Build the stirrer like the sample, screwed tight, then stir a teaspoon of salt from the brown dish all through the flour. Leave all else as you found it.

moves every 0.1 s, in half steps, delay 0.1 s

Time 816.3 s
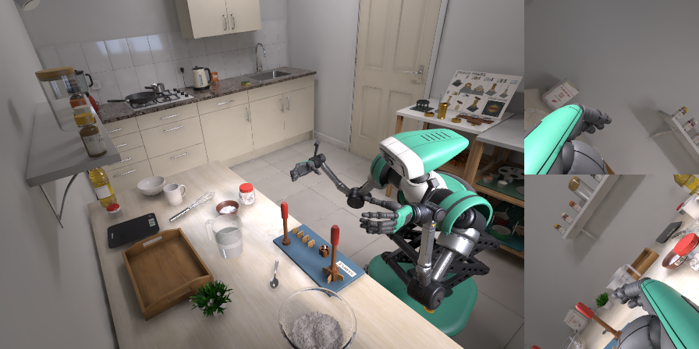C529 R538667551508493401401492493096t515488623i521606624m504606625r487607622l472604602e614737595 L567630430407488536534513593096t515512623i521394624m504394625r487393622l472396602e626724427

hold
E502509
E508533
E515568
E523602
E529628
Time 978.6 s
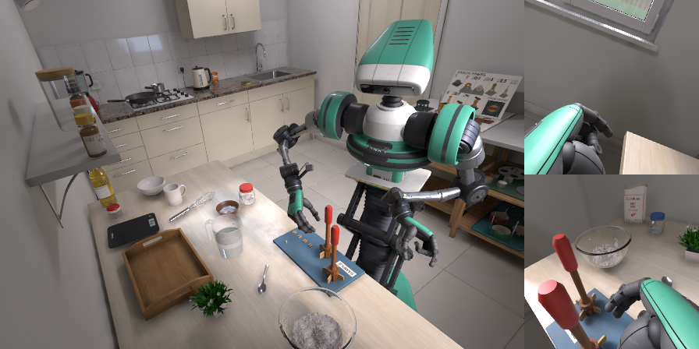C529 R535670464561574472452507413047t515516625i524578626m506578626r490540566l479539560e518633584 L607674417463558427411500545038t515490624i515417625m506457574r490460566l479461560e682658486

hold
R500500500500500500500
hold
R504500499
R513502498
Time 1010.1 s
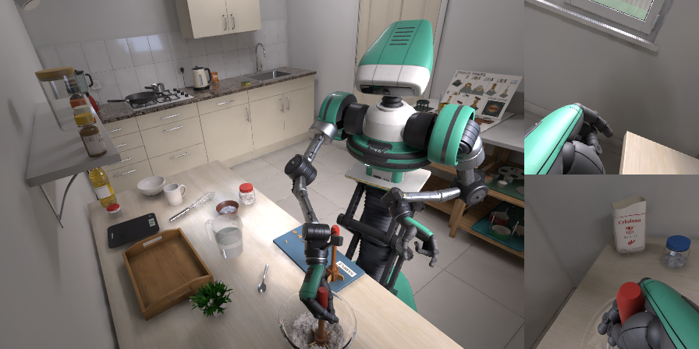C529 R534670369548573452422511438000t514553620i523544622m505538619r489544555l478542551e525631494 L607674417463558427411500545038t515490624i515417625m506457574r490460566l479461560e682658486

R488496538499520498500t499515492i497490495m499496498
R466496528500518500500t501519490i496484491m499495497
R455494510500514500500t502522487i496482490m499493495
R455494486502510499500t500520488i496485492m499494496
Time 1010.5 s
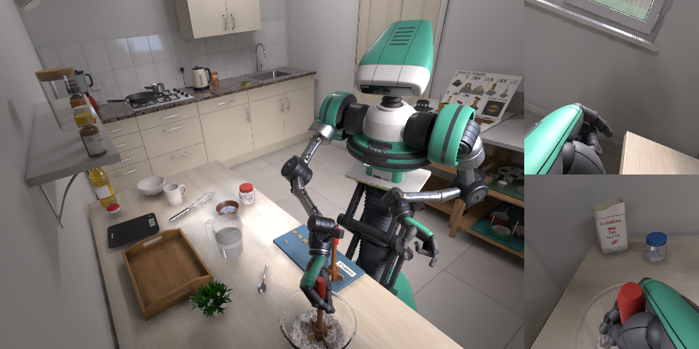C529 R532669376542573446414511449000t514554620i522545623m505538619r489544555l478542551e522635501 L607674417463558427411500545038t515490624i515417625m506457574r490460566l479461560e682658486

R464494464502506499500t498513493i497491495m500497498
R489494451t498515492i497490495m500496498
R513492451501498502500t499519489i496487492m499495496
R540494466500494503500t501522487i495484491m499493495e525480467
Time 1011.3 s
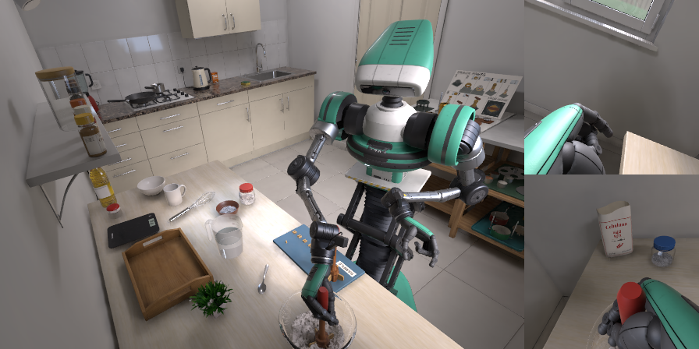C529 R535668367542573447415511448000t514554620i522544623m505538618r489543555l478542551e527630492 L607674417463558427411500545038t515490624i515417625m506457574r490460566l479461560e682658486

R484498559500476500500t500522487i495487492
R459498542502476499500i495487492
R446496517502476499500t499521487i495488493
R445494483500478500500t499522487
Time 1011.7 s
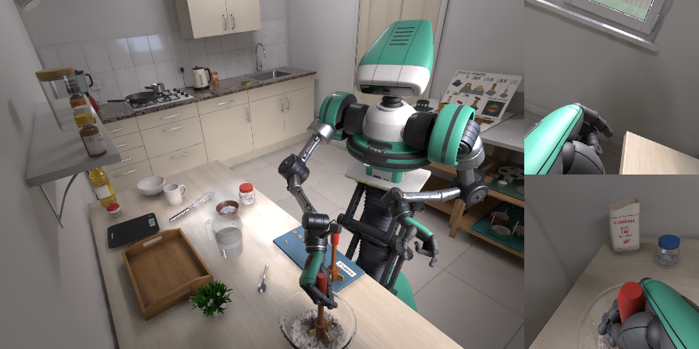C529 R534668378550573454424511436000t514554620i523543622m505538618r489543555l478542551e519634503 L607673417463558427411500545038t515490624i515417625m506457574r490460566l479461560e682658486

R459496461500480500500
R491498447500484500500
R519502449500486500500
R545504467498490501500
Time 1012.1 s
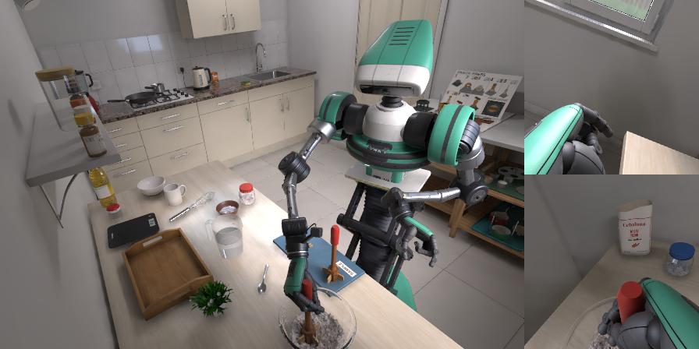C529 R526667373556573461434512426000t514554620i523543622m505538618r489543555l478542551e521627496 L607674417463558427411500545038t515490624i515417625m506457574r490460566l479461560e682658486

R554504493498494501500e510500493
R548506522e482518526
R532506541500502500500e466524542
R507508547502506499500
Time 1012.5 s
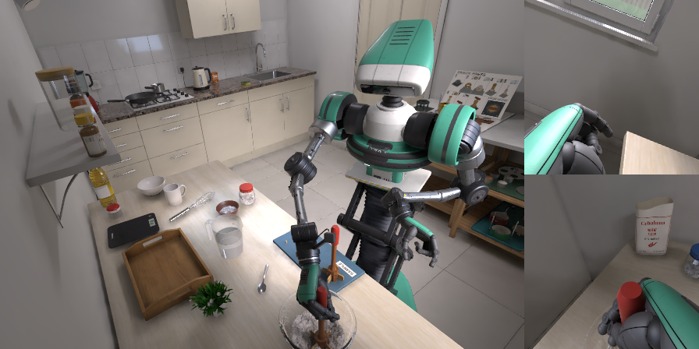C529 R535668370558573464438511422000t514554620i523543622m505538618r489544555l478542551e524627493 L607673417463558427411500545038t515490624i515417625m506457574r490460566l479461560e682658486

R483504542500510500500
R464504526500514500500t498520488i496490494m499494496
R458502506500518500500t497512493i497493497m500497499
R461500481502520499500t496511494i497494497m500498499
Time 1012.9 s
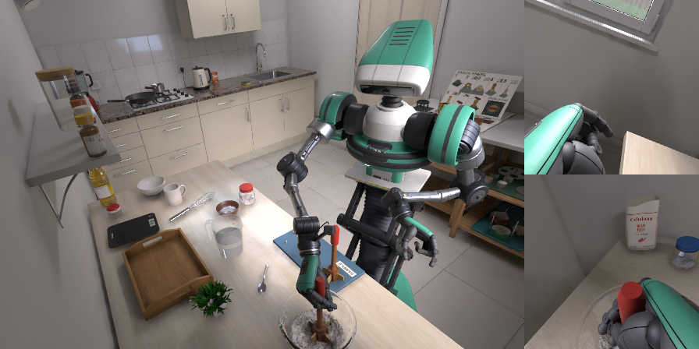C529 R533669378555573460433511427000t514554620i523544622m505538618r489544555l478542551e518631502 L607674417463558427411500545038t515490624i515417625m506457574r490460566l479461560e682658486

R472500466502522499500i497493496
R492500459501522502500t498513493i497488494m500497498
R510500460501524502500t500516491i497484491m499495497
R527500473500522503500t501519489i497481489m499494496
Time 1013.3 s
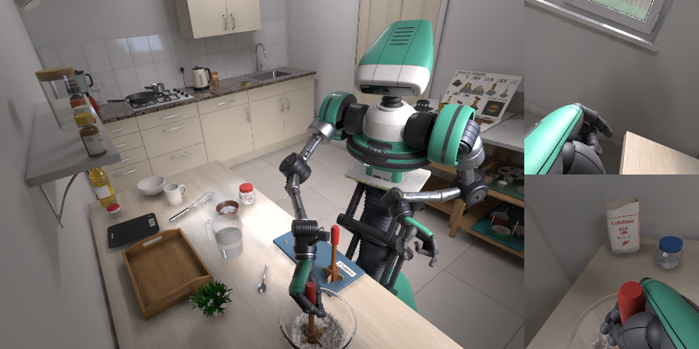C529 R528670372549573453423512438000t512555620i520546623m505538618r489543555l478542551e522630497 L607674417463558427411500545038t515490624i515417625m506457574r490460566l479461560e682658486

R535500490498520501500t500521487i496486492m499493495
R533498511498518501500t497516490i497491495m499496497
R521494525500516500500t496511494i498493497m500498499
R502492530500510500500
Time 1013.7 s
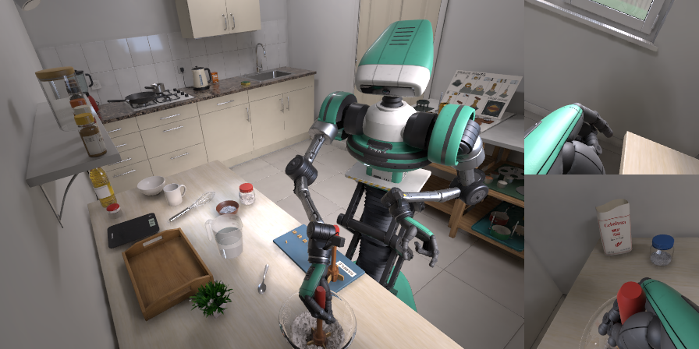C529 R533669369541573446415511449000t514554620i522544622m505538618r489544555l478542551e526631494 L607674417463558427411500545038t515490624i515417625m506457574r490460566l479461560e682658486

R487488527500506500500i498494497e477502522
R479486513i497497498
R478482501502498499500
R484478492502492499500t496514492i496494498m499496498
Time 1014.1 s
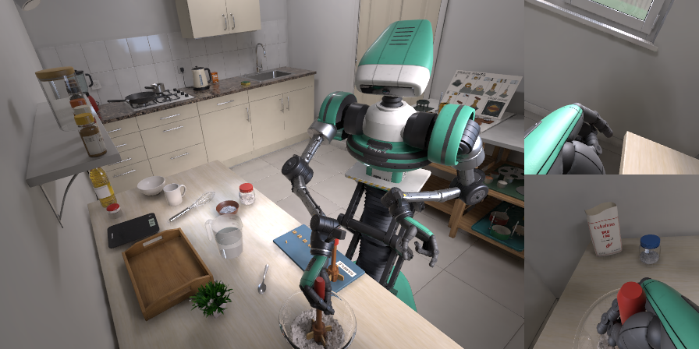C529 R532667374538573444412511454000t514554620i524544622m505538619r489543555l478542551e522632498 L607673417463558427411500545038t515490624i515417625m506457574r490460566l479461560e682658486

R493470488500488500500t497518490i496490495m499494496
R506468491500484500500t498521487i495486492m499493495
R510470497500482500500i495483490
R507478502
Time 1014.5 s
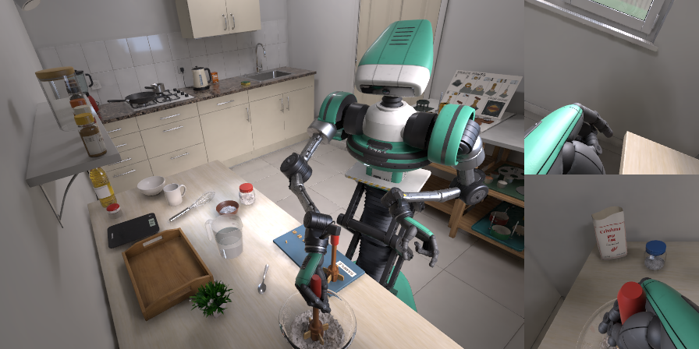C529 R530663372543574447415511448000t514554620i522545623m505537618r489543555l478542551e521629497 L607674417463558427411500545038t515490624i515417625m506457574r490460566l479461560e682658486

R501490502500494500500i496487493
hold
hold
hold
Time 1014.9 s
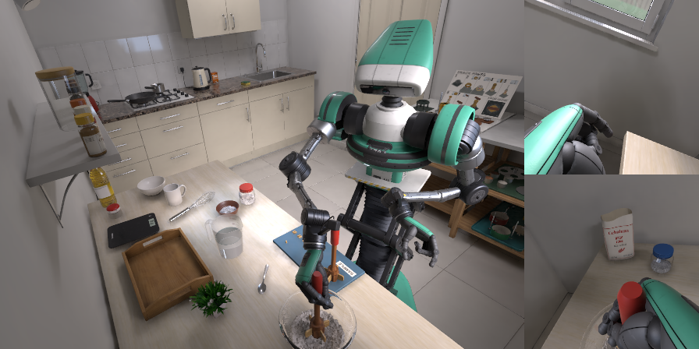C529 R531660372546574450419511443000t514554620i522544623m505537618r489543555l478542551e520628497 L607674417463558427411500545038t515490624i515417625m506457574r490460566l479461560e682658486

hold
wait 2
R501486502
R501468502
R498440501501500502500
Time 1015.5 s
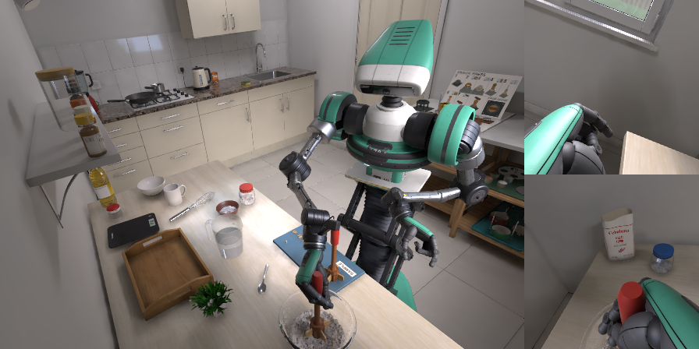C529 R531660372546574450419512443000t514554620i522544623m505537618r489543555l478542551e520628497 L607674417463558427411500545038t515490624i515417625m506457574r490460566l479461560e682658486

R498422507503498500500e484466495
R495418524503492500500e470466510
R490428544503482500500
R484448573501470502500
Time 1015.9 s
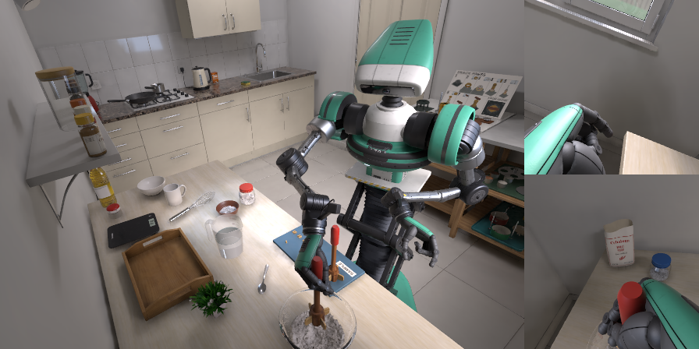C529 R531646374546574452420512442000t514554620i522544623m505537618r489543555l478542551e517623497 L607674417463558427411500545038t515490624i515417625m506457574r490460566l479461560e682658486

R481460596501460502500
R477472611501454502500
R478472613500452500500
R479476614502452499500
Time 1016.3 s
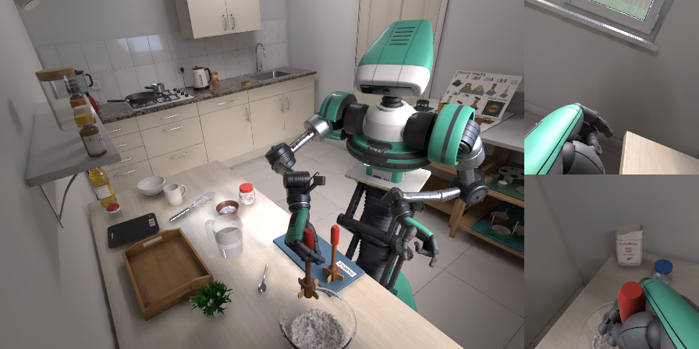C529 R527637392555575464436511424000t514554620i522544623m505537618r489543555l478542551e507622511 L607674417463558427411500545038t515490624i515417625m506457574r490460566l479461560e682658486

R483476612502452499500t498521487
R492486608502458499500
R506500602502468499500
R529524598502482499500e488510585
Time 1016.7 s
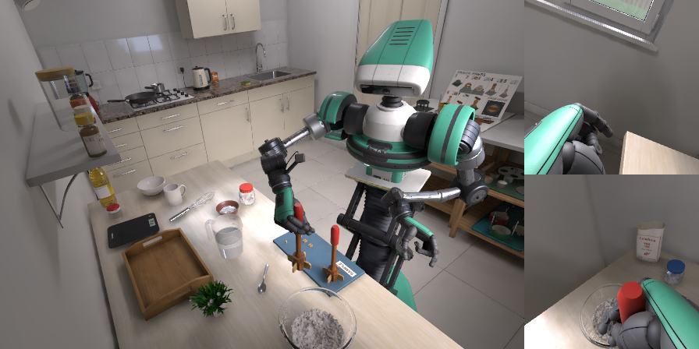C529 R524633414564575482461511408000t514554620i522544623m505537618r489543555l478542551e500623527 L607674417463558427411500545038t515490624i515417625m506457574r490460566l479461560e682658486

R549542591e494512594
R564556584502502499500
R569558581500506500500
R572560581500508500500
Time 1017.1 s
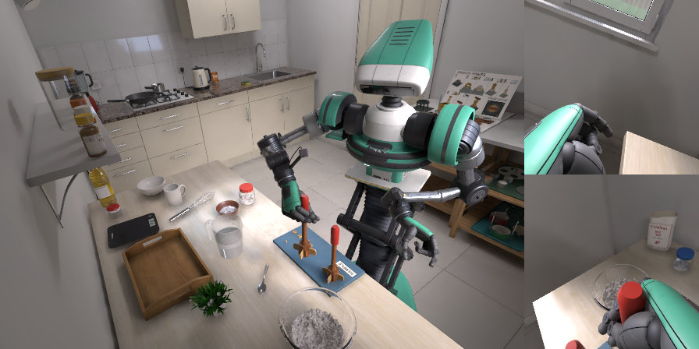C529 R532640433565575487467512406000t514554620i522544623m505537618r489543555l478542551e499625545 L607673417463558427411500545038t515490624i515417625m506457574r490460566l479461560e682658486

R571560580502508499500
R569562578503508500500t497521487
R564562574501508502500
R551560559500506500500
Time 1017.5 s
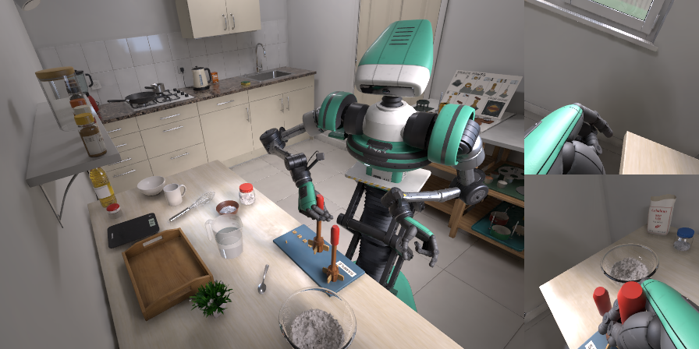C529 R546652448564575483461512409000t514554620i522544623m505537618r489543555l478542551e502626562 L607674417463558427411500545038t515490624i515417625m506457574r490460566l479461560e682658486

R536560543
R518558521
R506554508
R500540500
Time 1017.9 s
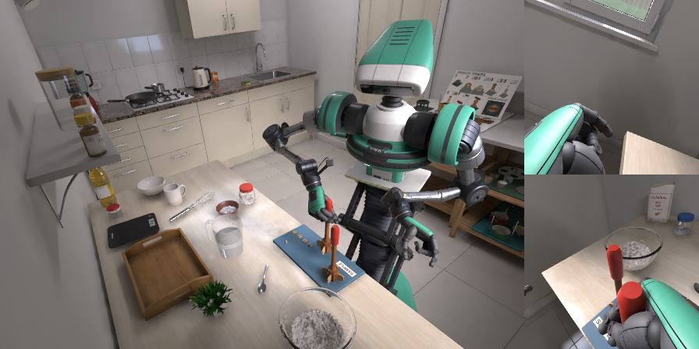C529 R554664458564575480458512410000t514554620i522544623m505537618r489543555l478542551e505626571 L607673417463558427411500545038t515490624i515417625m506457574r490460566l479461560e682658486

R500528500
R500516500
R500510500
Rr500500501
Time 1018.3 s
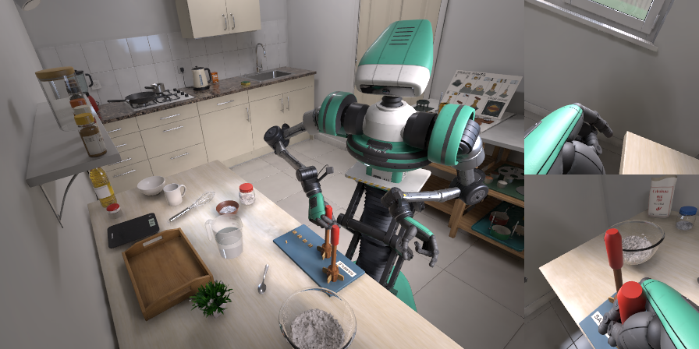C529 R554670458563575480459511410000t514554620i522544623m505537618r489543555l478542551e507628571 L607673417463558427411500545038t515490624i515417625m506457574r490460566l479461560e682658486

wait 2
Rt498511494i498493497m500497498
Rt500499500i500499500m500499500r500500499
Ri500501500m500501500r500500499
Rt500498500i499501499m500502500
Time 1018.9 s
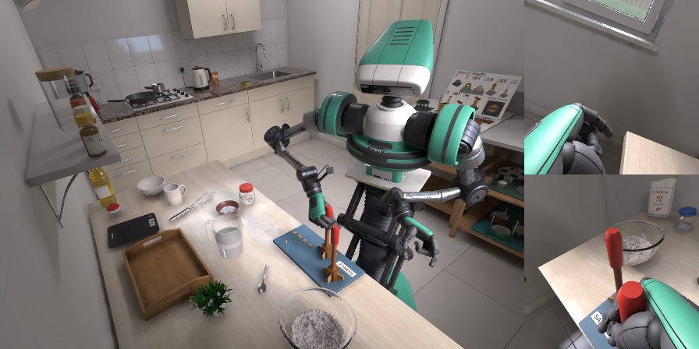C529 R554670458563575480459511410000t514553620i523546624m505538619r490543555l478542551e507628571 L607674417463558427411500545038t515490624i515417625m506457574r490460566l479461560e682658486

Rt499498500i499502499m500503500
Rt499496501m500504501
Rt500483503i502511501m501516504r500499504l501498502
Rt500469504i503516503m499522506r500499503l500499502
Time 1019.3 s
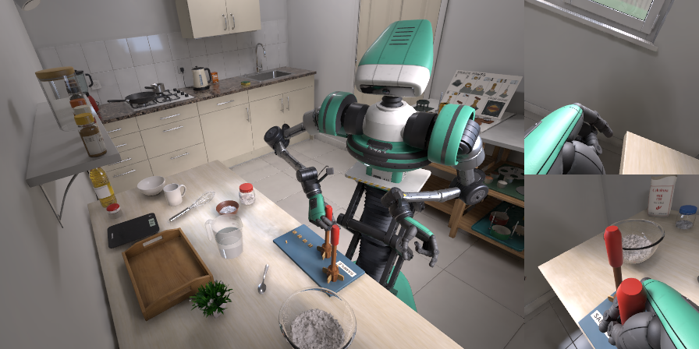C529 R554671458563575480459512410000t514554619i523547622m505539617r490543555l478542551e507628571 L607674417463558427411500545038t515490624i515417625m506457574r490460566l479461560e682658486

Rt500456504i502523504m499526507r500498507l500499504
Rt499458506i503523505m499525509r500499503l500499503
Rt498470507r501497504l501498505
Rt499498501i500506501m501511503r500498504l501499504
